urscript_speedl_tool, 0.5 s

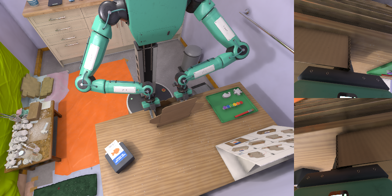R 17 872 415, 17 85 -50, 94 0 33, 9. L 231 872 486, 17 85 -50, 95 0 33, 9. Base. Camera 896, -3 84 54, 100 3 0

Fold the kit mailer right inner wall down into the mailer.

speedl(in_tool([-0.015, 0.000, -0.021, 0.01, -0.01, 0.00]), a=5) # right
rq_move(129) # right
speedl(in_tool([-0.004, 0.000, -0.001, 0.00, 0.00, 0.01]), a=5) # left
rq_move(190) # left
set_base([0.000, 0.000, 0.000])
